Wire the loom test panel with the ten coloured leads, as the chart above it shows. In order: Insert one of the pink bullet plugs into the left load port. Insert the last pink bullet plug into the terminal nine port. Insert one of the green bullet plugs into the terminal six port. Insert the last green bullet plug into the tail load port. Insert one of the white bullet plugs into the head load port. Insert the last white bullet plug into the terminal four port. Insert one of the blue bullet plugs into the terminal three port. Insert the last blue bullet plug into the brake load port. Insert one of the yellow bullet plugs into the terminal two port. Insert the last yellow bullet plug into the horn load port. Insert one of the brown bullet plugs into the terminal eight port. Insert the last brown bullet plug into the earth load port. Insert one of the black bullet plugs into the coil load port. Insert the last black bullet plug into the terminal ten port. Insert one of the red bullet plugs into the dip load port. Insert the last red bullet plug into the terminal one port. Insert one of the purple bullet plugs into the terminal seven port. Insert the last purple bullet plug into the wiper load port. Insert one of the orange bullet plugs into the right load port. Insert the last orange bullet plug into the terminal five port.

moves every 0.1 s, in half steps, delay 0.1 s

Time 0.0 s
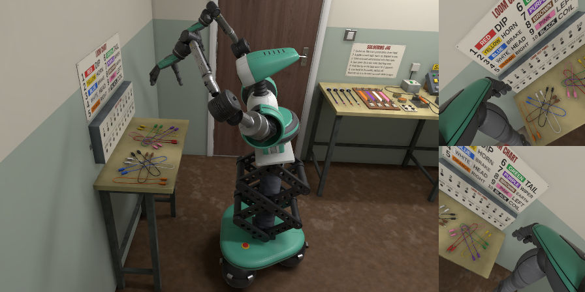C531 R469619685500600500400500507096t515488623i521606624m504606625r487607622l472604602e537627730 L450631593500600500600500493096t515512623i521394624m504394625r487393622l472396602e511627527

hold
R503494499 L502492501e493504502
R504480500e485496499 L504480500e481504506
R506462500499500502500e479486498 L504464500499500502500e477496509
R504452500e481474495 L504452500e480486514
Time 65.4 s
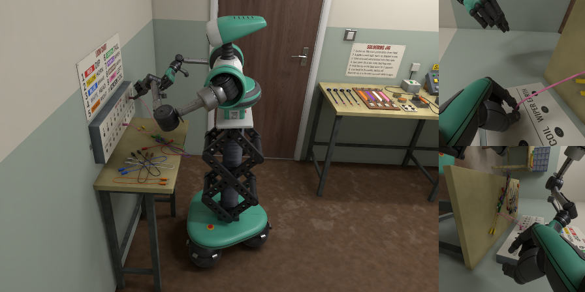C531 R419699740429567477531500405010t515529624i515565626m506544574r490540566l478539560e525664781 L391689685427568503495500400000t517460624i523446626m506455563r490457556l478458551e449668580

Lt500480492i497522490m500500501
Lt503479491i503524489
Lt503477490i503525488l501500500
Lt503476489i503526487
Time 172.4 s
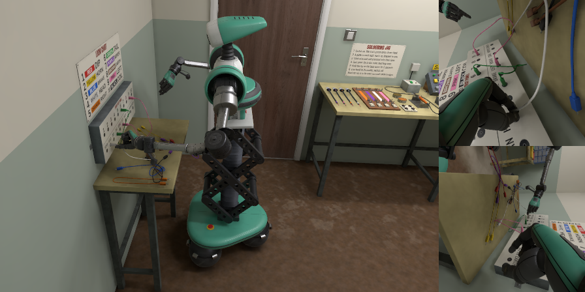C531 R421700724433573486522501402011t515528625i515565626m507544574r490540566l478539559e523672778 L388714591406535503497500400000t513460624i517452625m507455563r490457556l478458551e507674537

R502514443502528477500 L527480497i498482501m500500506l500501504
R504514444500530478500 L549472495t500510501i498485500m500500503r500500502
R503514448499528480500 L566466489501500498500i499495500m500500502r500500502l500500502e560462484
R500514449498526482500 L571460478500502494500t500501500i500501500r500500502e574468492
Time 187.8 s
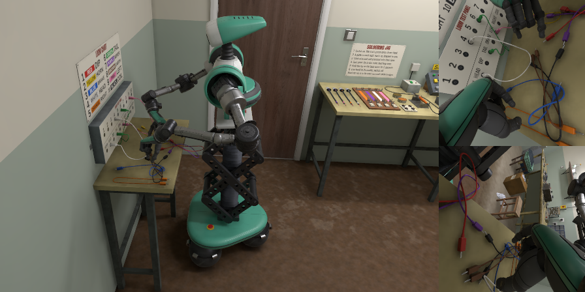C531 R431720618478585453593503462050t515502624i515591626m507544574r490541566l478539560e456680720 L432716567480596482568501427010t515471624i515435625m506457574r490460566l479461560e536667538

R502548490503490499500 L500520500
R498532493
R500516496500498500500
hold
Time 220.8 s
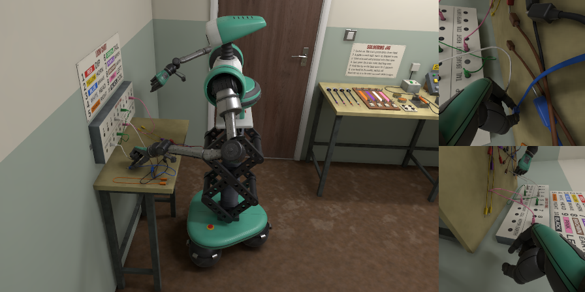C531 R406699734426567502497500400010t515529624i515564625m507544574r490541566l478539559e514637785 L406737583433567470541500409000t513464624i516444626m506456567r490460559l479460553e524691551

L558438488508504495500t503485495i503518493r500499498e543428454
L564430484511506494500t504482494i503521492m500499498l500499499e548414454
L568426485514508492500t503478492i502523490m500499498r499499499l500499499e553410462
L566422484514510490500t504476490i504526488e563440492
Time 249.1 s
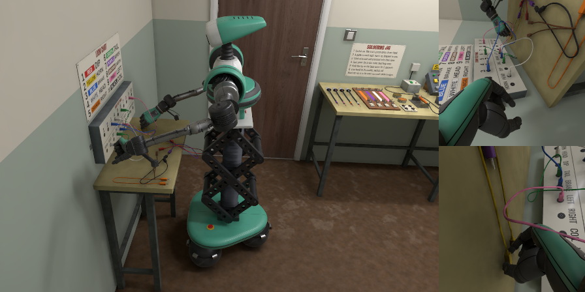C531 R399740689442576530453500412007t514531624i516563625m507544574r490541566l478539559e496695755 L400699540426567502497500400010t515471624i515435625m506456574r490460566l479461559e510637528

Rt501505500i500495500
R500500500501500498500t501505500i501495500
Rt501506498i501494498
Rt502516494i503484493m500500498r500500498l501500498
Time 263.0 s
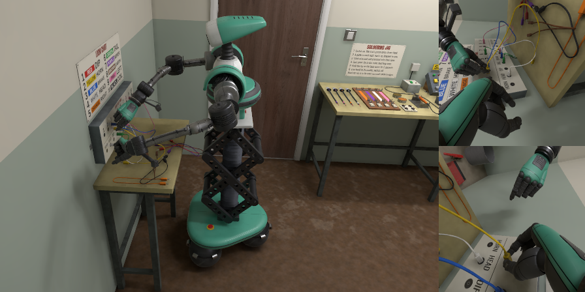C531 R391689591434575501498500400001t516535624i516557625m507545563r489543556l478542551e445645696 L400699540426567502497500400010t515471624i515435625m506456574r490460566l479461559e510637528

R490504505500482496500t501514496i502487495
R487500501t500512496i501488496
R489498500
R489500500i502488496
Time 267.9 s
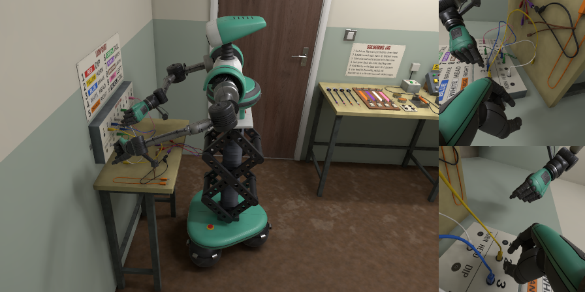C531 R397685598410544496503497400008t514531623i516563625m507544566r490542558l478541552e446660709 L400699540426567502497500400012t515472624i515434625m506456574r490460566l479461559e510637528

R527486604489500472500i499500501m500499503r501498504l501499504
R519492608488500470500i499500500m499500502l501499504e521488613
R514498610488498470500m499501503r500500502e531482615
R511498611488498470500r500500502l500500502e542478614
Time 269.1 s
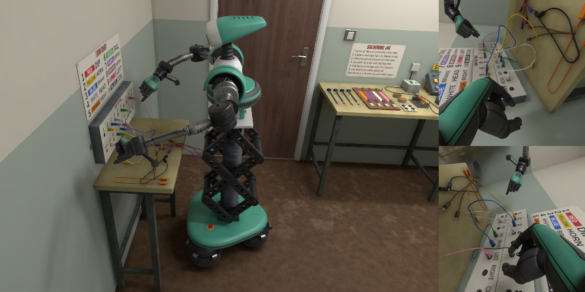C531 R407684666441579482500478402011t515529624i515565625m506544574r490540566l478539560e475648772 L401702545428569506492501400012t515472624i515434625m506456574r490460566l479461559e509638528

R499512609507504503500 L527548587502530484500
R498512606509504505500 L530550589499528487500
R498512606510504508500 L534550586497528490500
R498514606512504509500 L539552583496526494500
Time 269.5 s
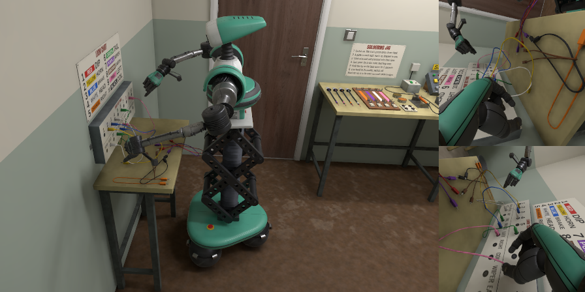C531 R407687689438578487499482402011t515529624i515565625m506544574r490540566l478539560e492645781 L407712564439576520472503404012t515472624i515434625m506456574r490460566l479461559e504642529

R499520604514502509500 L541552582496526499500
R499526604513502511500 L540552580496524500500
R497530604513504511500 L530546567496518499500
R498530600513502511500 L521540553498512499500
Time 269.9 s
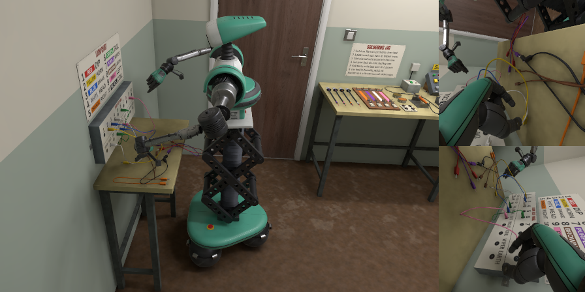C531 R407691712433574494498490400011t515529624i515565625m506544574r490540566l478539560e506643785 L416723582445578529454501411012t515472624i515434625m506456574r490460566l479461559e500646530

R500528585511502511500 L509532538
R500526566510502508500 L503524525
R499522547509502505500 L501512513
R499518532505500504500
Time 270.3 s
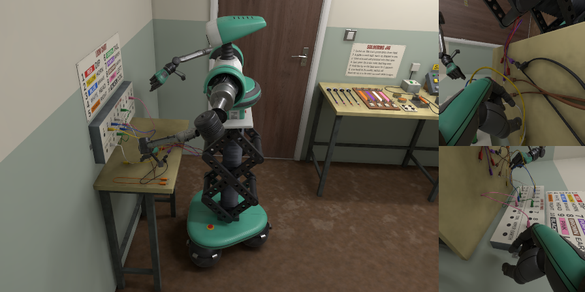C531 R406697730427569500497497400011t515529624i515565625m506544574r490540566l478539560e515640785 L419731591447579531450500414012t515472624i515434625m506456574r490460566l479461559e497650531

R500510517 L500500500
hold
R500500500
hold
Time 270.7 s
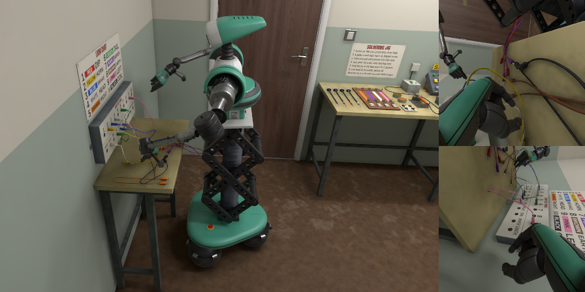C531 R406699735426567502497499400011t515529624i515565625m506544574r490540566l478539560e516640785 L419731592447579531450500414012t515472624i515434625m506456574r490460566l479461559e497650531

hold
hold
L497510501
L495522502
L497526501
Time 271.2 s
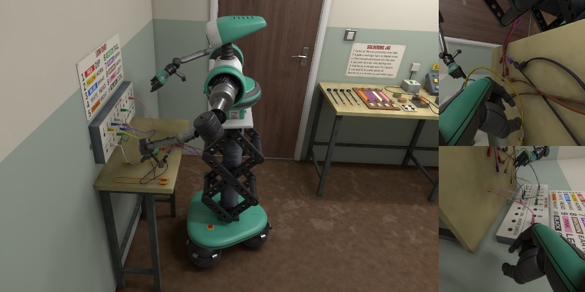C531 R406699735426567502497499400011t515529624i515565625m506544574r490540566l478539560e516640785 L418733592447579531450500414012t515472624i515434625m506456574r490460566l479461559e497651531

L498522499
L500518500
L500512500
hold
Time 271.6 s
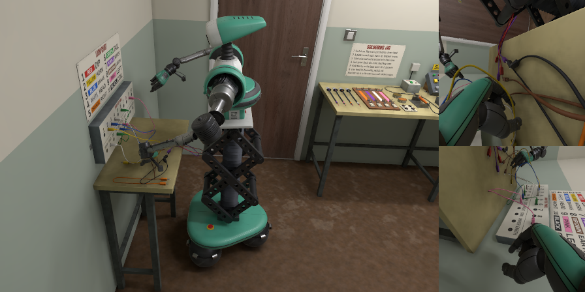C531 R406699735426567502497499400011t515529624i515565625m506544574r490540566l478539560e516640785 L418737592447579531450501414012t515472624i515434625m506456574r490460566l479461559e495653532

L500500500
Lt501497500i500503500
Lt500495500i500505500
Lt500495500
Lt500495500i500505500
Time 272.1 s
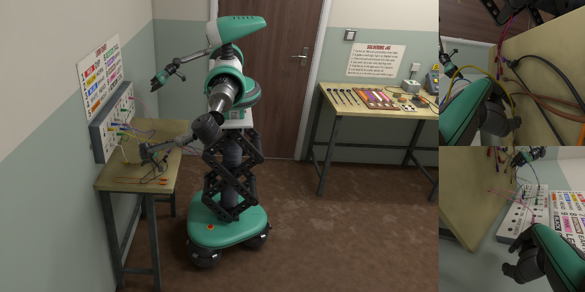C531 R406699735426567502497499400011t515529624i515565625m506544574r490540566l478539560e516640785 L418738592447579531450500414007t515469624i515437626m506456574r490460566l479461559e495654532

Lt500495500i500505500
Lt500496500i501505500
Lt500495500i501506500
Lt500495500i501505500
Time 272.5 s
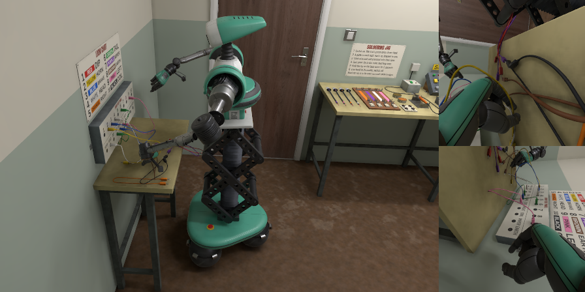C531 R406699735426567502497499400011t515529624i515565625m506544574r490540566l478539560e516640785 L418738592447579531450500414000t515464625i516443626m506456574r490460566l479461559e495654532

Lt500495500i501505500
Lt500495500i501506499
Lt500493499i501507498
Lt500493499
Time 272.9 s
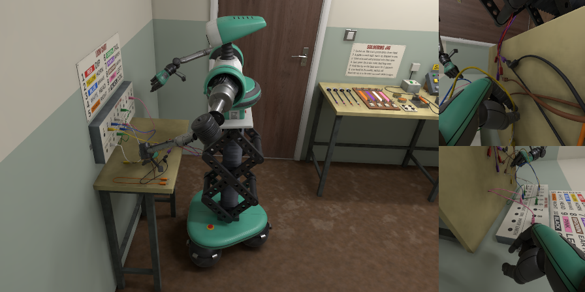C531 R406699735426567502497499400011t515529624i515565625m506544574r490540566l478539560e516640785 L418738592447579531450500414000t515461625i517447626m506456574r490460566l479461559e495654532

Lt500494499i500503499
Lt501493497i501508497m500500499r500500499l500500499
Lt501490496i502513496m500500497r500500497l501500497
hold
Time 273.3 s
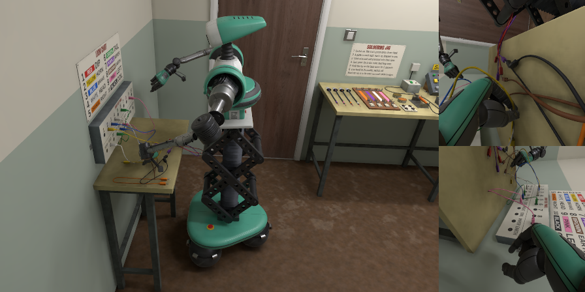C531 R406699735426567502497499400011t515529624i515565625m506544574r490540566l478539560e516640785 L418738592447579531450500414000t515459625i517447626m506456574r490460566l478461559e495654532

Lm500500497r500500497
Lm500500497r500500497l501499497
Lm500500497
Lm500500497r500500497
Lm500500497r500500497l500500498
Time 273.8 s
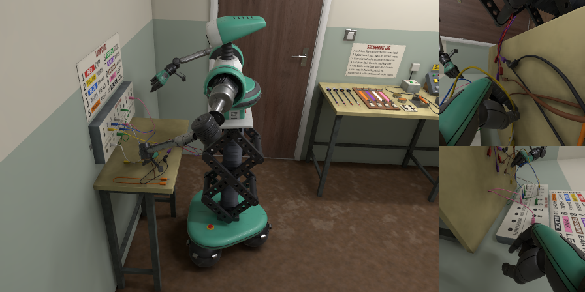C531 R406699735426567502497499400011t515529624i515565625m506544574r490540566l478539560e516640785 L418738592447579531450500414000t516460625i517449626m506456569r490460561l480460554e495654532

Lm500500497l500500498
Lm500500497r500499497l500500498
L502498501m500500497l500499499
L509490499l500499499
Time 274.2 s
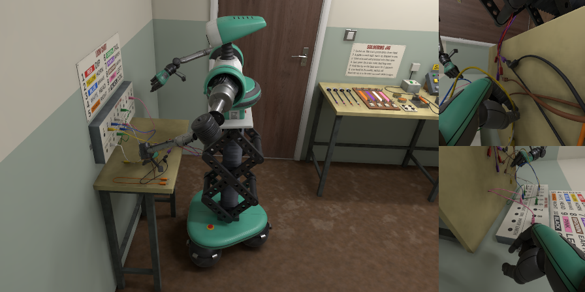C531 R406699735426567502497499400011t515529624i515565625m506544574r490540566l478539560e516640785 L418738592447579531450500414000t516460625i517449626m506456565r491459558l479460552e495654532

L517482496m500499498r499499499
L527472491l500499499
L534464485500498500500r499499499
L535462470500490500500r500499499
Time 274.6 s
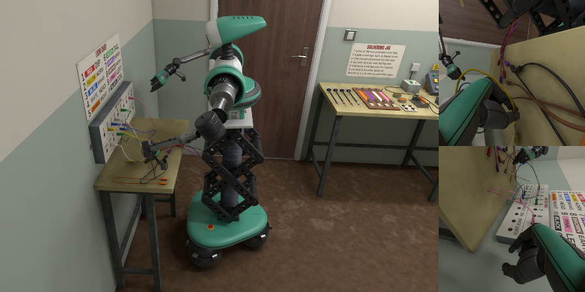C531 R406699735426567502497499400011t515529624i515565625m506544574r490540566l478539560e516640785 L422733590447579531450500413000t516460625i517449626m506455563r490458557l479459551e498650531

L530466454500482500500r500498499
L527480442500478500500
L522498436502474501500
L517518438501472503500
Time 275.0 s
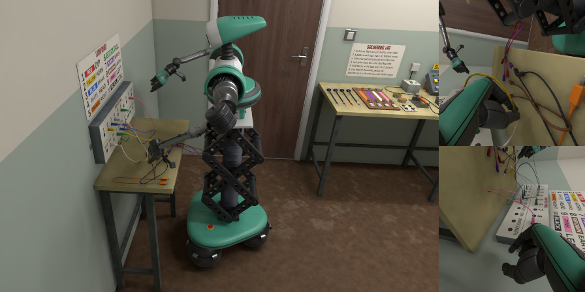C531 R406699735426567502497499400011t515529624i515565625m506544574r490540566l478539560e516640785 L428727580443579523462500407000t515460625i517449626m506455563r490457556l478458551e508640528

L512534445500472504500
L509536454500474504500e515504499
L508530462501480503500e518512498
L506522474501486503500e516518498
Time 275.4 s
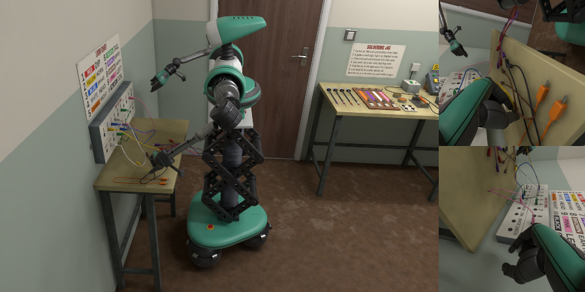C531 R406699735426567502497499400011t515529624i515565625m506544574r490540566l478539560e516640785 L431734568437577512481500402000t515460625i517449626m506455563r490457556l478458551e513637528

L502516484499490502500e511516498
L501510492500494500500e507510498
L503504499
hold
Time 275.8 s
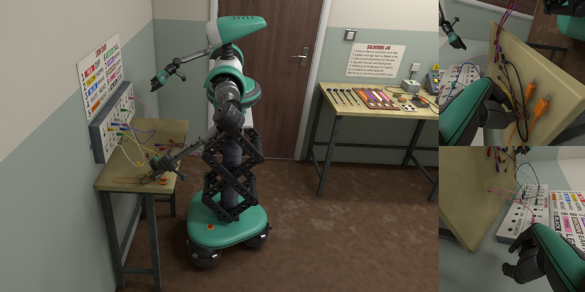C531 R406699735426567502497499400011t515529624i515565625m506544574r490540566l478539560e516640785 L431737565436576508487500401000t515460625i517449626m506455563r490457556l478458551e515640528

hold
hold
hold
L493482502
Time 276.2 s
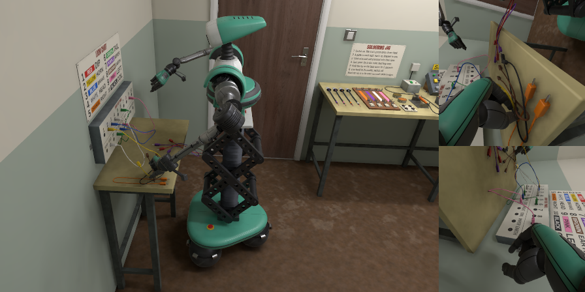C531 R406699735426567502497499400011t515529624i515565625m506544574r490540566l478539560e516640785 L431737565436577508487500401000t515460625i517449626m506455563r490457556l478458551e516640528

L486462503499500497500
L479444505498500493500e513492501
L474432505498500493500e515494501
L468422505500500494500
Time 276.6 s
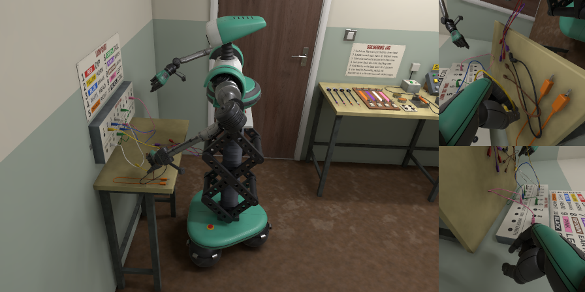C531 R406699735426567502497499400011t515529624i515565625m506544574r490540566l478539560e516640785 L428728566439579508487500401000t515460625i517449626m506455563r490457556l478458551e517638528

L467418507501500492500
L470428506498500493500
L477442504498500495500
L483458504500500496500
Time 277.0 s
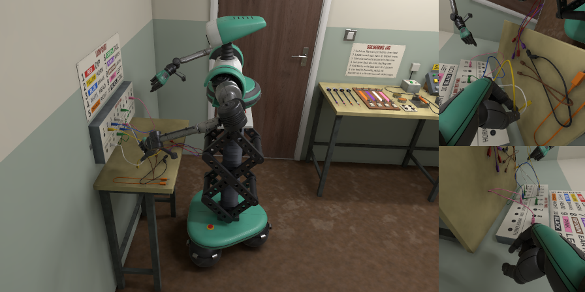C531 R406699735426567502497499400011t515529624i515565625m506544574r490540566l478539560e516640785 L422712567443582507487499401000t515460625i517449626m506455563r490457556l478458551e519637528

L489470502
L493484502
hold
hold
